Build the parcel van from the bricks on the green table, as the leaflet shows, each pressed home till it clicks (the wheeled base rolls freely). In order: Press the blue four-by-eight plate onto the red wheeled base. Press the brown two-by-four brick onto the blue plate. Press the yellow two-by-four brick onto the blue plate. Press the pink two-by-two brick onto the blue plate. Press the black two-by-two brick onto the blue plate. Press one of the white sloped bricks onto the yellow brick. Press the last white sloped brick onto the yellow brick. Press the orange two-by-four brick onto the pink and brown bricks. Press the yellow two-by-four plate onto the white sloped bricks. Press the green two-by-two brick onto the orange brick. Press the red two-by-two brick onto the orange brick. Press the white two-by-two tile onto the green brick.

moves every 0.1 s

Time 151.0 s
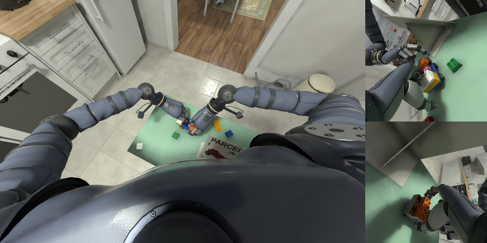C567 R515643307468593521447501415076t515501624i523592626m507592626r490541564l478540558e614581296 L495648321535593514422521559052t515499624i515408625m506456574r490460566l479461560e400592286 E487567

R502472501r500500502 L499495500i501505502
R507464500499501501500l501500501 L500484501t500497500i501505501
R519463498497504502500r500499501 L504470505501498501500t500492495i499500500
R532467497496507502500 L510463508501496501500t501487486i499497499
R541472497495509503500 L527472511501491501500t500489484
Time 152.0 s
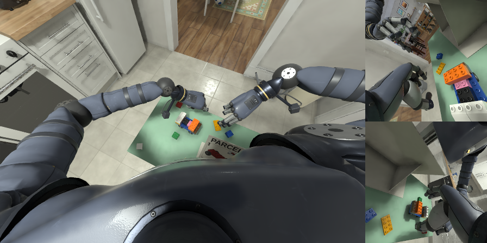C567 R547613304465593515429485431076t515501624i523592626m507592626r490540566l479540559e633539269 L522636325527594520406521528022t516479610i516426619m506457573r490460565l479461559e414588297 E487567

R543486497494509502500 L545515488493483503500t500505496i500500488r500500501l500500501
R538488498494508502500 L541516486491484505500t500500498i500499493
R528493499495506501500 L537517486490485507500i500502498
R518496499497504501500 L532518486490486509500t500493499i501508498m500500499r500500499l500500499
R509498499 L525519487490489510500t501486496i503517494m500500497r500500497l501500497
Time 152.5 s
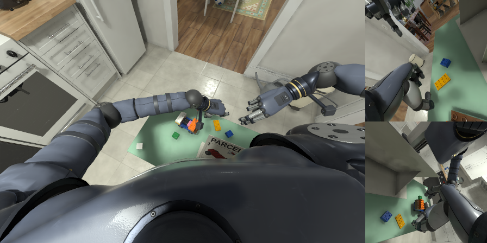C567 R565607303464592512422477442076t515501624i523592626m507592626r490540566l479540559e632527257 L543645318511599510401512497022t516479606i517427607m506456574r490460566l478461560e436595298 E487567

L519520488491491509500t500499500i500502500m500500499r500500499l501500500
L512520492494494506500t500505501i499494502m500500501r500500501l500500501
L505517495497497504500
L501510498t500504501
Li500499501
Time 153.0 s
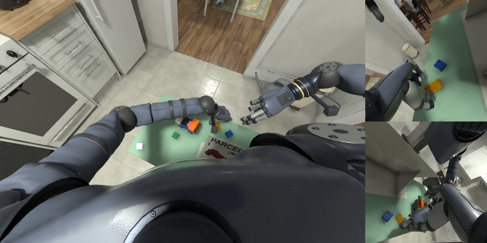C567 R566607303464592511422476443076t515501624i523592626m507592626r490540566l479540559e632527256 L548654314500600500401500487022t516479606i517427607m506456574r490460566l478461559e446597296 E487567

R500500500
hold
L500501500
L500507500
L500513500499501500500e504508493
L500515500e505511490
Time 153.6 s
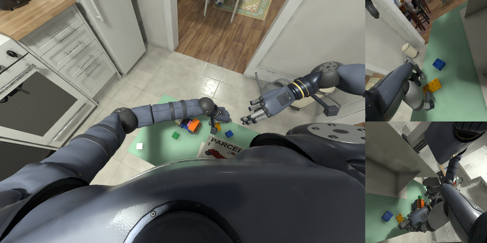C567 R566607303464592511422476443076t515501624i523592626m507592626r490540566l479540559e632527256 L548657314500600500401500488023t517479606i517427608m506456574r490460566l478461559e447599294 E487567

L500513500500500500500e504511491
L500510500e502507494
L500508500e502504496
hold
L499502500
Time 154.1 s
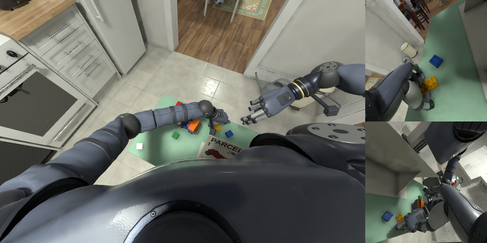C567 R566607303464592511422476443076t515501624i523592626m507592626r490540566l479540559e632527256 L548662314500600500401500488023t517479606i517427608m506456574r490460566l478461559e449602291 E487567

hold
Lt501492500i501509500
Lt501488500i501512500
Li501512500
Lt500493500i500505500
